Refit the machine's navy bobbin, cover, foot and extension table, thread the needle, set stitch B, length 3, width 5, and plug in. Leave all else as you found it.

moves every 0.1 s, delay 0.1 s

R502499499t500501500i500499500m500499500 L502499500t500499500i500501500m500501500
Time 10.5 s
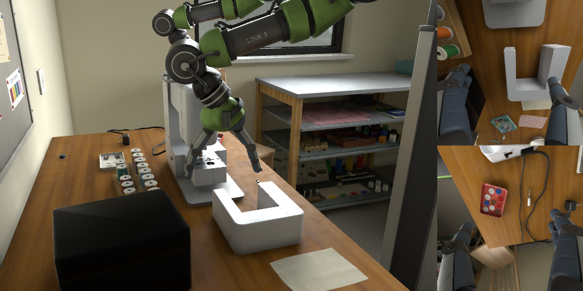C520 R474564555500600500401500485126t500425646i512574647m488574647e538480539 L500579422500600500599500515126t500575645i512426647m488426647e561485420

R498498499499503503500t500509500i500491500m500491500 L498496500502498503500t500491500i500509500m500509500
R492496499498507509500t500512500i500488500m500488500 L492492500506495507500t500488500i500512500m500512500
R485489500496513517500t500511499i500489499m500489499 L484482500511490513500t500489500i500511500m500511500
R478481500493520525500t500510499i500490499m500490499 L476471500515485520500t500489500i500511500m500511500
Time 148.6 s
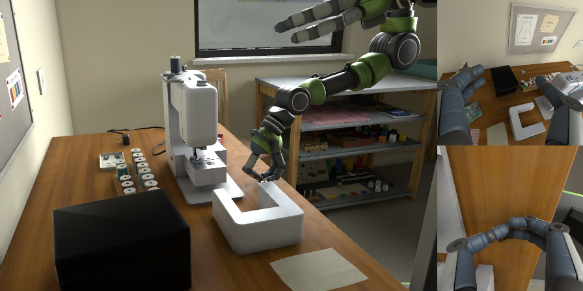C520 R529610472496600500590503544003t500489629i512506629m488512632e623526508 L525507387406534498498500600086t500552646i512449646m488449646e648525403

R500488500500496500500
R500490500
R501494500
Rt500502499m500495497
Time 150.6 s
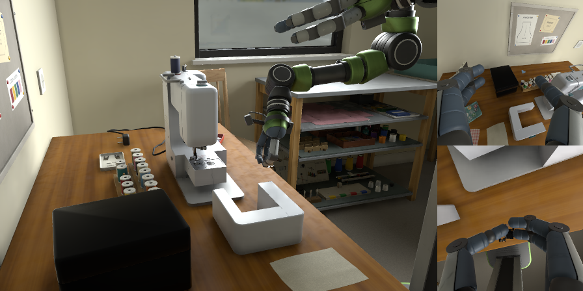C520 R529598472475597492483503598003t500489629i512506629m488511631e624526507 L525507387406534498498500600086t500552646i512449646m488449646e648525403

R502486501517438516500
R502487500519439516500
R502487500521440515500
R501488500522440514500
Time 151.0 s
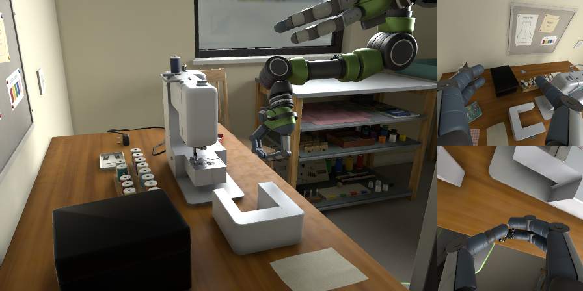C520 R529594472464593490427479566003t500489629i512506629m488511631e620526507 L525507387406534498498500600086t500552646i512449646m488449646e648525403

R501488500524441513500
R500489500525441513500
R498489500527441512500
R495490499528442512500
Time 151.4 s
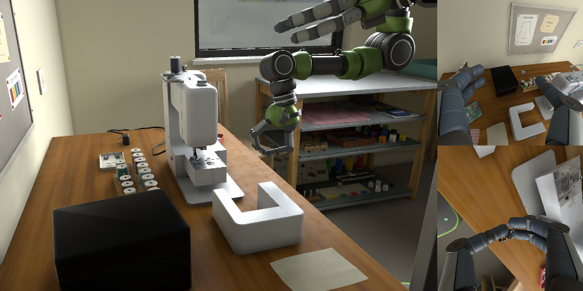C520 R529591472457590488410457503003t500489629i512506629m488511631e618526506 L525507387406534498498500600086t500552646i512449646m488449646e648525403

R492491498529442511500
R489491497529442510500
R486492496529442510500
R482493495530442510500
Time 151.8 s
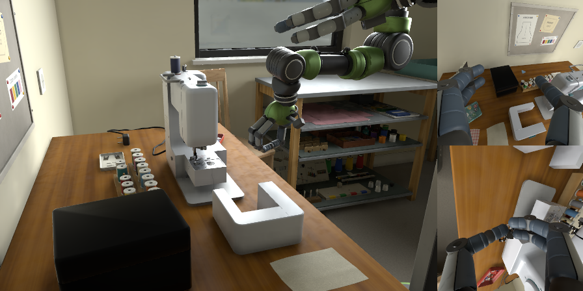C520 R526588472455588487429456445003t500489629i512506629m488511631e617526506 L525507387406534498498500600086t500552646i512449646m488449646e648525403

R479494494530442510500
R476494493530443510500
R473495492529445509500
R471497492528448509500
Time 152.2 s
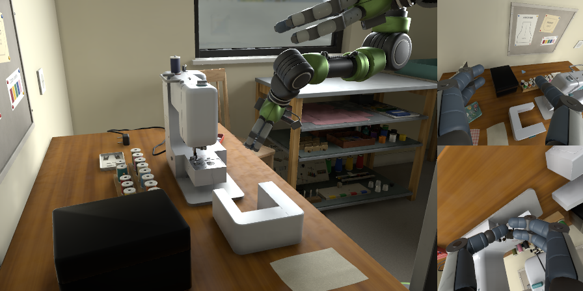C520 R519586470454588486489479403003t500489629i512506629m488511631e616526505 L525507387406534498498500600086t500552646i512449646m488449646e648525403

R470499491523457507500
R469501491517468506500
R470503491510481504500
R472505492
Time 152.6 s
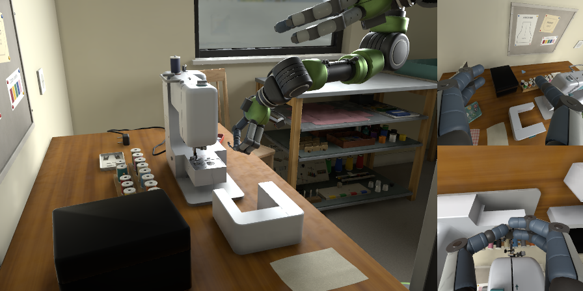C520 R509586467454588487534503406003t500489629i512506629m488511631e614526504 L525507387406534498498500600086t500552646i512449646m488449646e648525403

R480504494
R489502497
R496500499
hold
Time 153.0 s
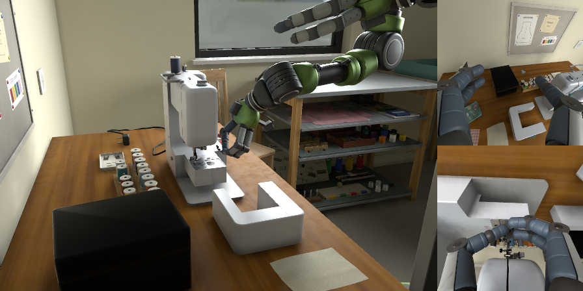C520 R503588465454588487539507408003t500489629i512506629m488511631e609526501 L524508387406534498498500600086t500552646i512449646m488449646e648525403

hold
hold
hold
R493502498
R486504496501500500500
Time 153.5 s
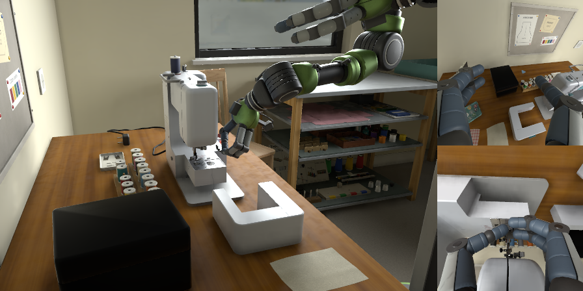C520 R502588465453587487539507408003t500489629i512506629m488511631e608526500 L525507387406534498498500600086t500552646i512449646m488449646e648525403

R480505494
R479505493
R481504494
R486504496
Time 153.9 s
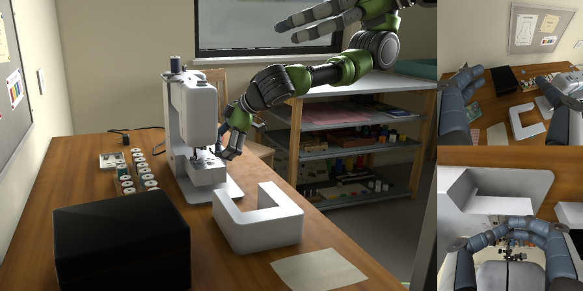C520 R497589464454588487539507408003t500489629i512506629m488511631e603525498 L525507387406534498498500600086t500552646i512449646m488449646e648525403

R491502498
R496501499
hold
hold
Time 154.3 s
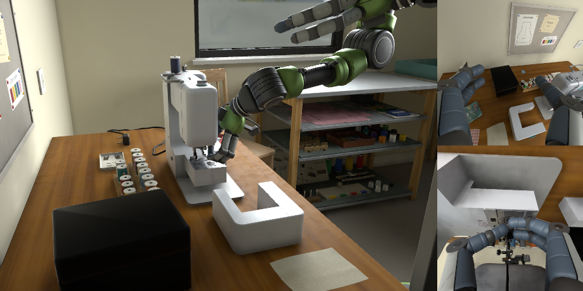C520 R493590462454588487539507408003t500489629i512506629m488511631e599524496 L525507387406534498498500600086t500552646i512449646m488449646e648525403

hold
Rt500501500m500498498
Rt500501500m500499500
Rt500498500i500502500m500502500
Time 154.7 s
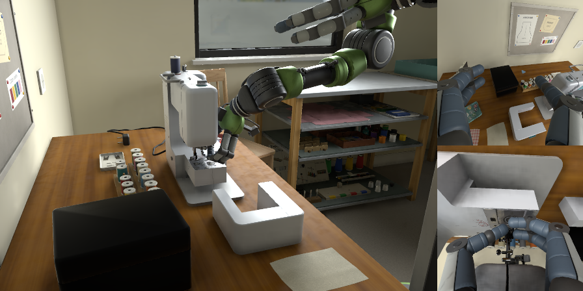C520 R493590462454588487539507408003t500488630i512506629m488511631e599524495 L525507387406534498498500600086t500552646i512449646m488449646e648525403

Rt500497499i500503500m500503500
Rt500496500i500506500m500504500
Ri500506501
Rm500501500
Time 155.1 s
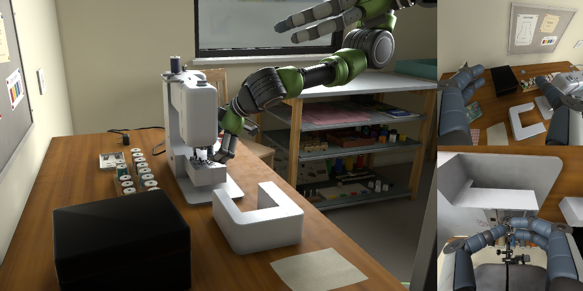C520 R493590462454588487539507408010t500485629i512510629m488514631e599524495 L525507387406534498498500600086t500552646i512449646m488449646e648525403

Ri500503501
Ri500502501
hold
R504498501t500498500i500502501m500501500
R508496503
R515494505t500492500i500508500m500508500
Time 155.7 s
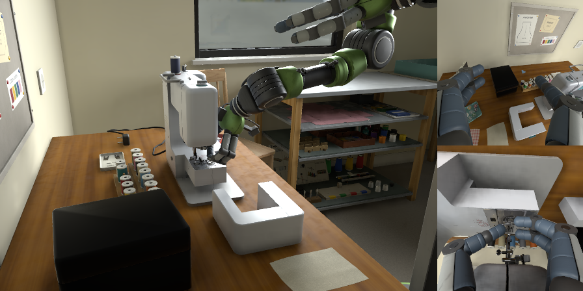C520 R493590462454588487539507408013t500484629i512515630m488515631e599524496 L525507387406534498498500600086t500552646i512449646m488449646e648525403

R522491507t500484500i500516500m500516500
R530489509t500494500i500507500m500507500
R537487512t500490500i500510500m500510500
R543488514498504499500t500496500i500505500m500505500
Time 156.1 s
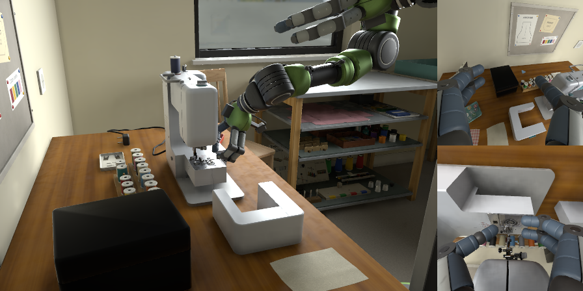C520 R499588464453588487539507408036t500472630i512526631m488526631e605525499 L525507387406534498498500600086t500552646i512449646m488449646e648525403

R548492515495512497500t500488509i500513509m500513509
R544497514491523495500t500485515i500517515m500517515
R533504510487535492500t500480513i500521513m500521513
R522508507484543490500t500481507i500520507m500520506
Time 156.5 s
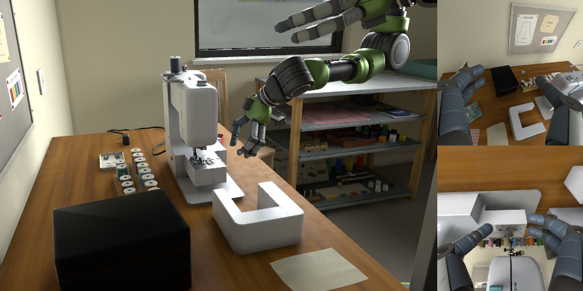C520 R513585468454588488530503405062t500461638i512539640m488539640e615526505 L525507387406534498498500600086t500552646i512449646m488449646e648525403

R515511504482547489500t500484503i500514502m500514502
R512511504482549489500t500490501
R512511504482549489500
R512511504482549489500
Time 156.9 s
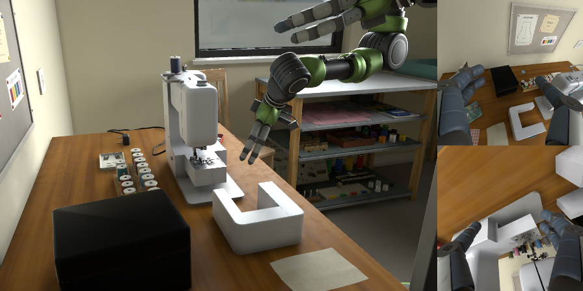C520 R519588470458591492482484403103t500439646i512559647m488560647e612526503 L524508387406534498498500600086t500552646i512449646m488449646e648525403

R512511505481549489500i500501500
R512511505481548489500
R511511504482547489500
R510509504484541490500
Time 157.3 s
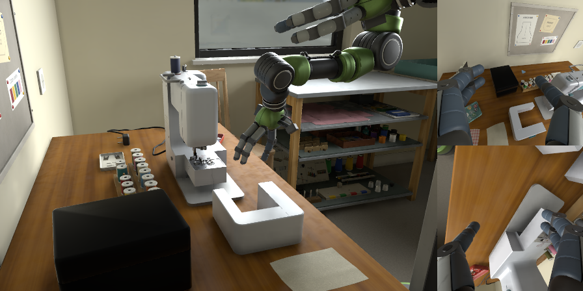C520 R522592471465594494434471431105t500438646i512560647m488561647e607526501 L525507387406534498498500600086t500552646i512449646m488449646e648525403

R508507503487534492500
R506505503491524494500
hold
hold
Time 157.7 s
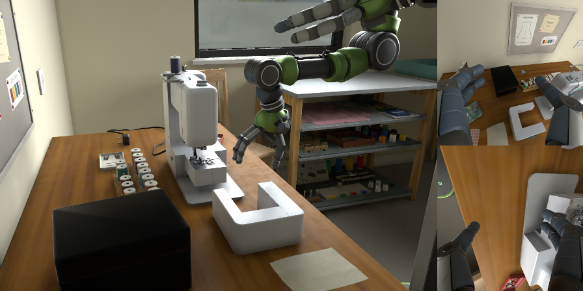C520 R525595472471595492411470467105t500438646i512561647m488561647e605526501 L525507387406534498498500600086t500552646i512449646m488449646e648525403

hold
hold
hold
Rt500498500i500503500m500503500
Rt500487497i500513497m500513497
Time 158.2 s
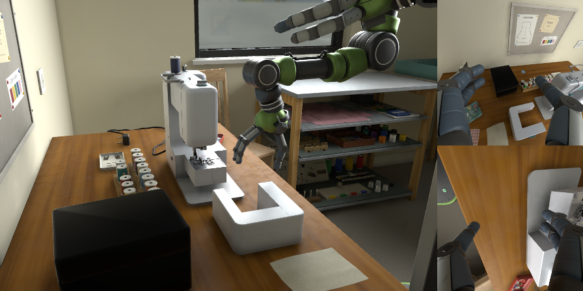C520 R525595472472596492408471472106t500438646i512561647m488561647e605526502 L525507387406534498498500600086t500552646i512449646m488449646e648525403

Rt500472490i500528491m500528491
Rt500465484i500533486m500534485
Rt500472484i500528484m500528484
Ri500516489m500516489
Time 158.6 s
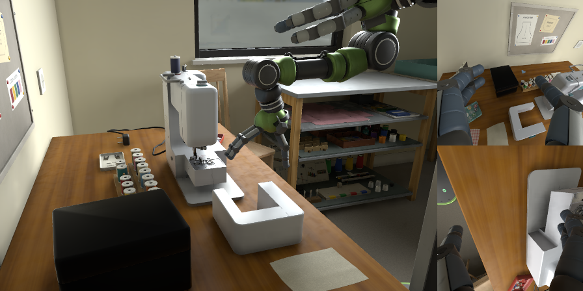C520 R525595472472596492409471472126t500406634i512591637m488591637e605526502 L525507387406534498498500600086t500552646i512449646m488449646e648525403

hold
hold
hold
R497503499
R493507497
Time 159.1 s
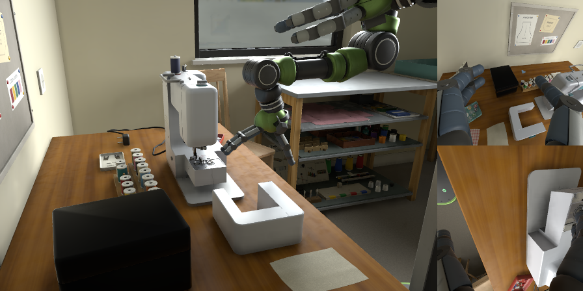C520 R525595472472596492409471472126t500397627i512601630m488602629e605526502 L525507387406534498498500600086t500552646i512449646m488449646e648525403

R489509496499501500500
R487510496
R488509496
R489508497
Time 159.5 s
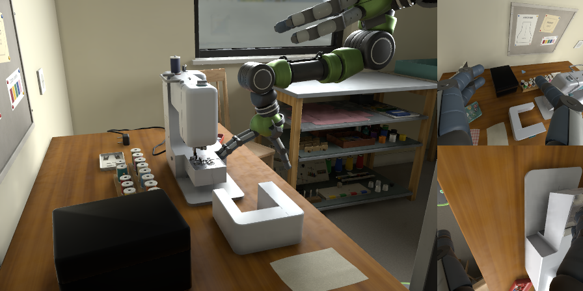C520 R522598471472596491408471473126t500397627i512601630m488602629e602525500 L525507387406534498498500600086t500552646i512449646m488449646e648525403

R493505498
hold
hold
hold
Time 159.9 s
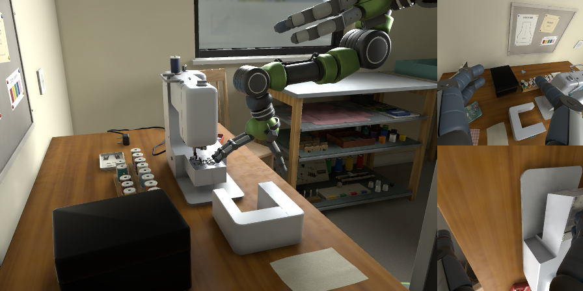C520 R519600470472596491408471473126t500397627i512601630m488602629e599524499 L525507387406534498498500600086t500552646i512449646m488449646e648525403

hold
R499500499 L494508503499502500500t500492500i500509500m500509500
R497500499501500500500 L486519506498505500500t500488500i500512500m500512500
R496500498 L475535511497510500500t500488500i500512500m500512500
R495500498 L466548515496513501500t500488500i500512500m500512500
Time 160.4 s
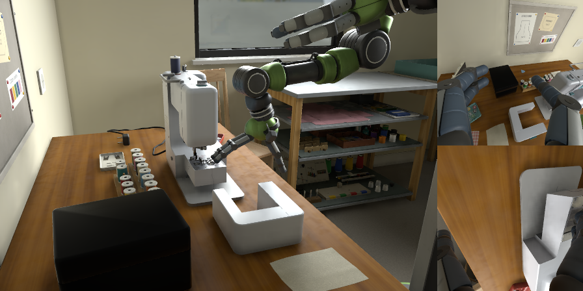C520 R519600470472596491408471473126t500397627i512601630m488602629e598524499 L522511388406534500501501600069t500543646i512457647m488457647e647525403

R496500498 L461559521495516501500t500488500i500512500m500512500
R496500499i500502499 L459565527495518502500t500488500i500512500m500512500
R497500499i500502498 L461568532495519502500t500488500i500512500m500512500
R497500499i500501499m500501499 L463569537496520503500t500495499i500504500m500504500
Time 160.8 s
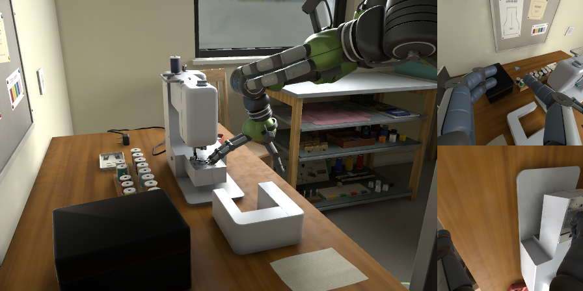C520 R517600470472596492408471473126t500397627i512602629m488602629e596524498 L510529395407533514518507598041t500529646i512471647m488471647e640526399

R497499499 L468569541497520503500t500483495i500513497m500513497
R497499499 L472569545497521504500t500497499i500502499m500502499
R497499499 L479568549498521505500t500487496i500511497m500511497
R498500499 L484567553499521505500t500504502i500498501m500498501
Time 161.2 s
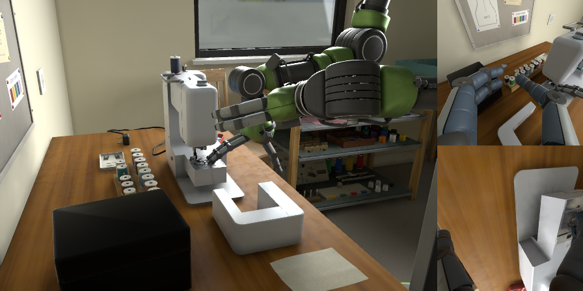C520 R516600469472596492408471473126t500397627i512602629m488601629e595523498 L499550408411530533538511592021t500518643i512480645m488480645e628526395

R498500499 L492566557500521506500t500495499i500505499m500505499
R498500499 L498564559500521506500t500507503i500496502m500496502
R497499499 L507559560501520507500
R497499499 L513553558502519507500t500506502
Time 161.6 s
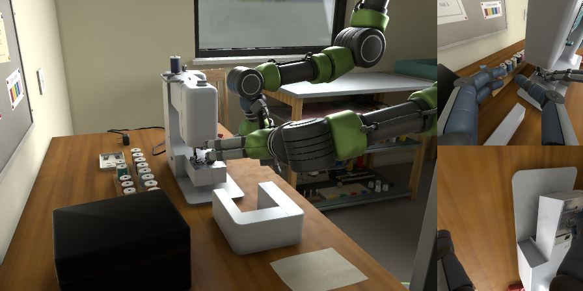C520 R515600469472596492408471473126t500397627i512602629m488601629e594523497 L497571426419524553557515581019t500518644i512481646m488481646e614524394

R497499499 L517542550502516506500
R497500499m500502499 L517530540502512504500
L514518525501508502500
hold
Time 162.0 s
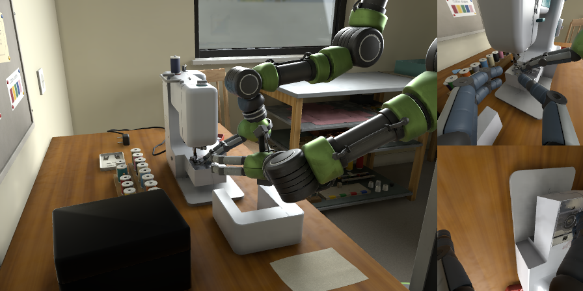C520 R514600468472596492408471473126t500397627i512602629m488603628e593523497 L501584442427518566568517571026t500522646i512479646m488479646e601520395

Rm500499501
R501499500
hold
hold
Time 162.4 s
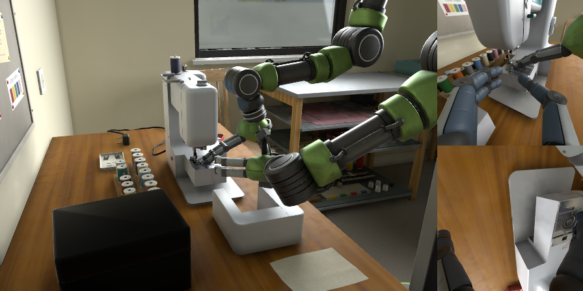C520 R514600468472596492408471473126t500397627i512602629m488603629e592523497 L503585444429517568570517569026t500522646i512479647m488479647e599519396

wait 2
R500499500
R499499500500500501500
R498499500
hold
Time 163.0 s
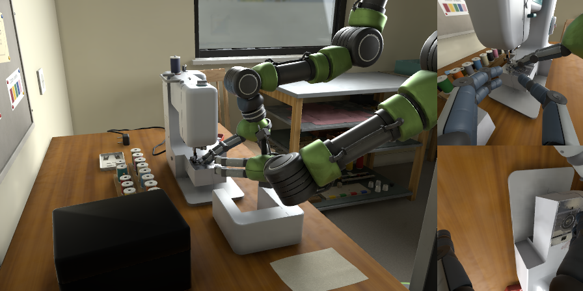C520 R513600468472596492408471473126t500397627i512602629m488603629e592523497 L503585444429518568570517569026t500522646i512479647m488479647e598519396

hold
R501500500
hold
hold
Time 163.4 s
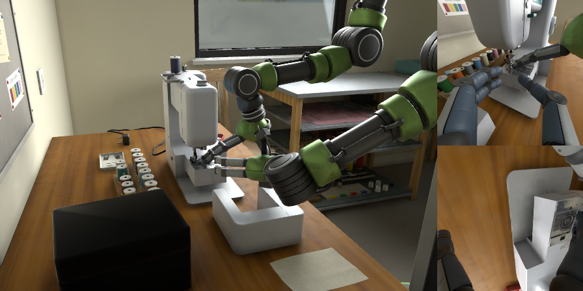C520 R513600468471595492408470473126t500397627i512602629m488603629e592523497 L503585444429518568570517569026t500522646i512479647m488479647e598519396

hold
R501500500500499499500
hold
hold
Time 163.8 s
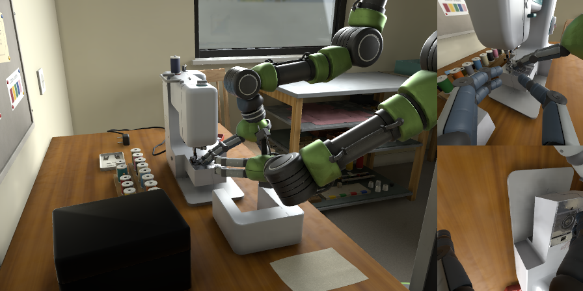C520 R513600468472596492408471472126t500397627i512602629m488603629e592523497 L503585444429518568570517569026t500522646i512479647m488479647e599519396

hold
hold
hold
R509498502
R517496505500501501500
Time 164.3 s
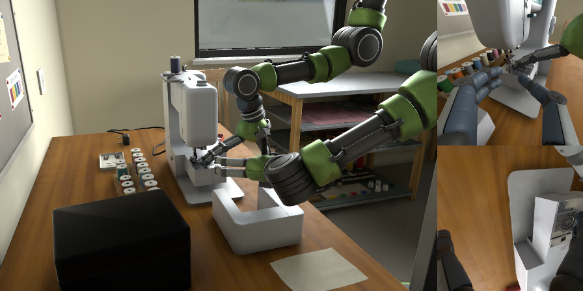C520 R513600468472596492408471472126t500397627i512602629m488603629e592522497 L503585444429518568570517569026t500522646i512479647m488479647e598519396

R523491510499501504500
R524484514497501508500
R524474523495500516500
R520465531493500523500
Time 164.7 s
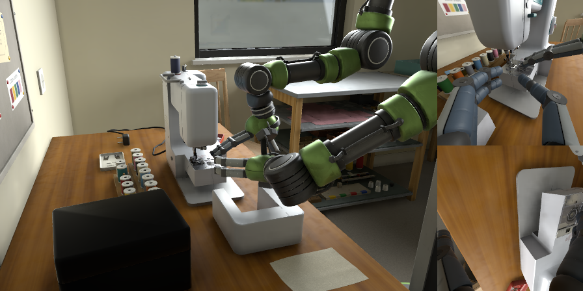C520 R519598471467594490410466473126t500397627i512602629m488603629e600525500 L503585444429517568570517569026t500522646i512479647m488479647e599519396

R500464536491500529500
R477468536491500530500
R462477528492500526500
R458485518495500519500
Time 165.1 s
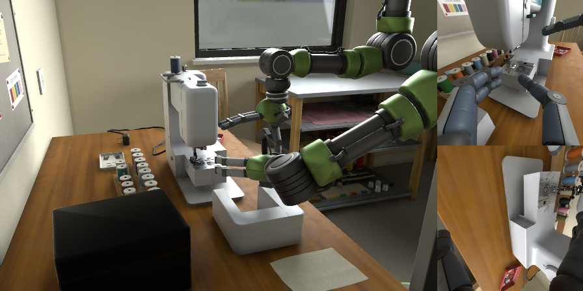C520 R518587481442580482423440478126t500397627i512602629m488603629e620526507 L503585444429517568570517569026t500522646i512479647m488479647e598519396

R461492507497500512500
R466496499
R474498496
R482499495
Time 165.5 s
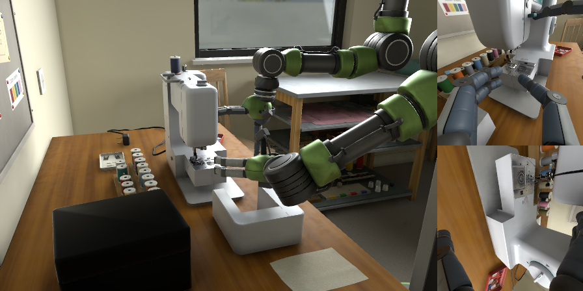C520 R505584484432571480432429480126t500397627i512602629m488603629e617526506 L502585444429518568570517569026t500522646i512479647m488479647e598519396

R490501497
R495505498
R497507499
R497508499
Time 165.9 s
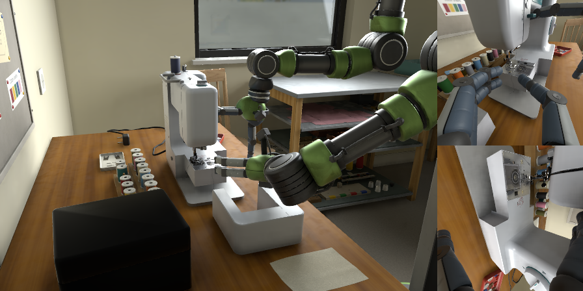C520 R502585483432570479433429480126t500397627i512602629m488603629e613526505 L503585444429518568570517569026t500522646i512479647m488479647e598519396

R498509499
R500507500
R502501500
R504495501
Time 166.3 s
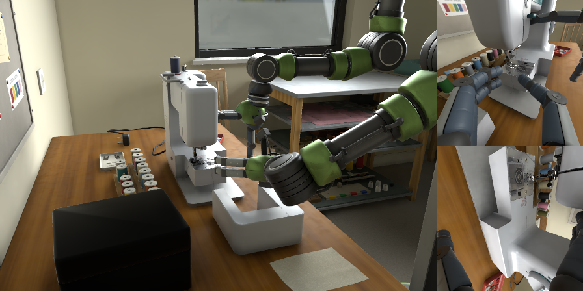C520 R501588483432570479433428480126t500397627i512601629m488603629e613526505 L503585444429518568570517569026t500522646i512479647m488479647e598519396

R503490501
R501488500i500502499
R496491499i500501499
R493495498
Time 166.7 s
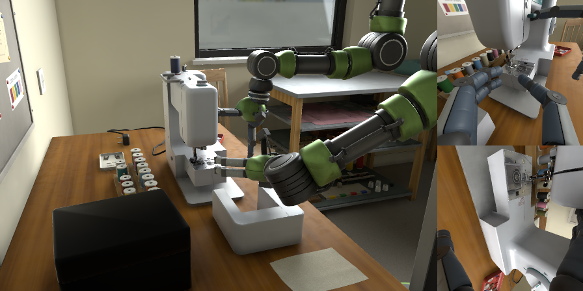C520 R502585483432570480433429480126t500397627i512603628m488603629e613526505 L503585444429518568570517569026t500522646i512479647m488479647e598519396

R493501497
R495504498
R497507498
R498507499
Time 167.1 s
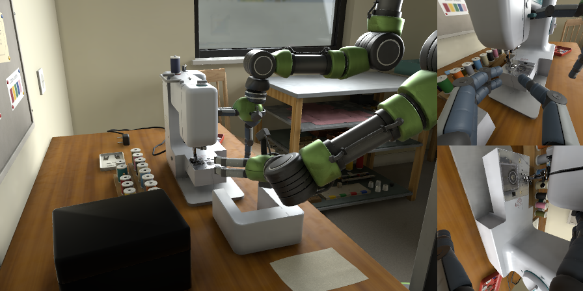C520 R500585482432570480432429480126t500397627i512601629m488603629e611526505 L502585444429518568570517569026t500522646i512479647m488479647e598519396

R499506499
hold
Ri500502499
hold
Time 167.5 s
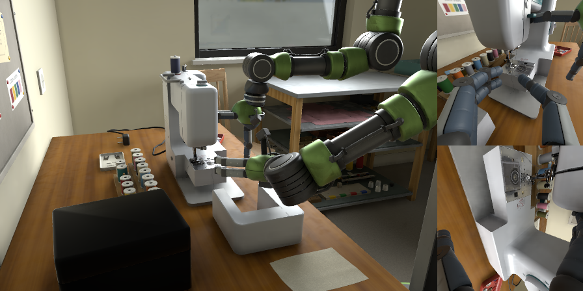C520 R499587482432570480432429480126t500397627i512601629m488603629e610526505 L503585444429518568570517569026t500522646i512479647m488479647e598519396

hold
Ri500499501
R501500500
R500501500
R500503500
R499503500
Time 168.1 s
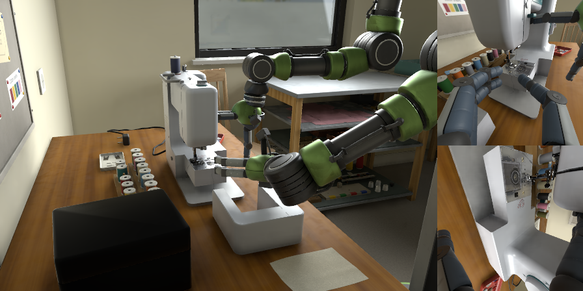C520 R499588482432570480432429480126t500397627i512603628m488603629e610526505 L503585444429518568570517569026t500522646i512479647m488479647e598519396

R499504500
R499504500
R499504499i500499500
R498504499i500498501
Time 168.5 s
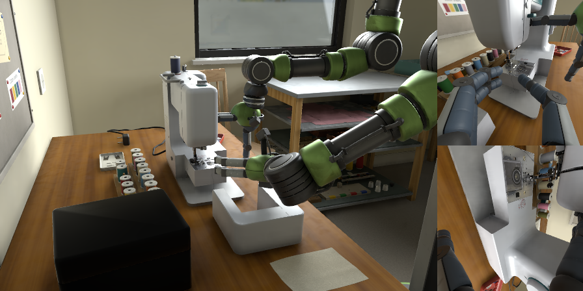C520 R498589482432570480433429480126t500397627i512604628m488603629e609526505 L503585444429518568570517569026t500522646i512479647m488479647e598519396

R498504499i500497502
R498505499
R498505499501500498500i500497502
R498505499
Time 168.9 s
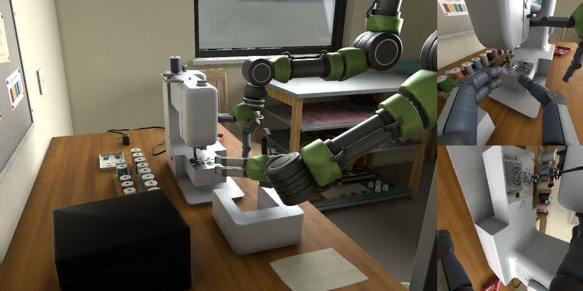C520 R498589482431569479434428480126t500397627i512604627m488603629e609526505 L503585444429517568570517569026t500522646i512479647m488479647e598519396

R498505499i500496503
hold
Ri500495503
Ri500494504
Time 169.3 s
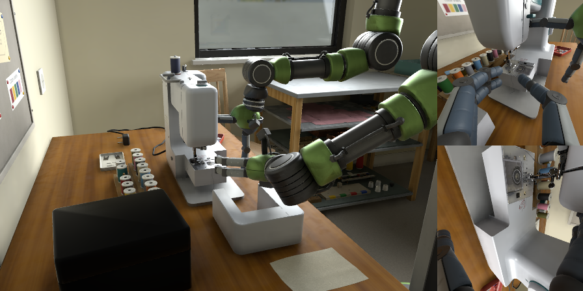C520 R498590482430568479434427480126t500397627i512605627m488603629e609526505 L503585444429517568570517569026t500522646i512479647m488479647e598519396

hold
Ri500494504
hold
R499505500
Ri500493504
R498506499
R498507499
R498508499i500493504
R498509499
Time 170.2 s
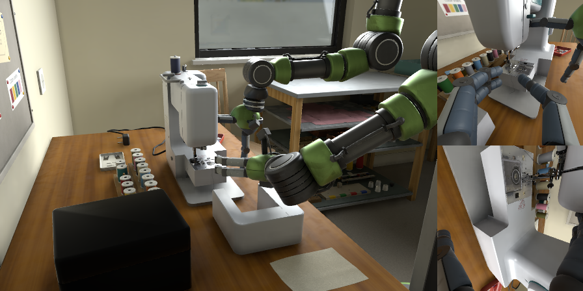C520 R497590482429567479435426481126t500397627i512603628m488603629e609526505 L503585444429517568570517569026t500522646i512479647m488479647e598519396

R497509499
Ri500493505
R498509499
Ri500492505
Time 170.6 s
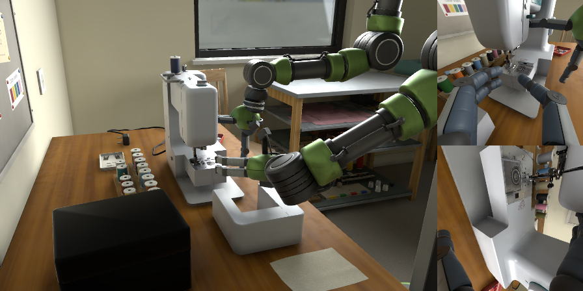C520 R497590482429566478436425481126t500397627i512603627m488603629e609526505 L503585444429517568570517569026t500522646i512479647m488479647e598519396

hold
Ri500490507
hold
Ri500489507
hold
R498508499503500492500
R498509499503500491500i500488507
R499510500504500490500
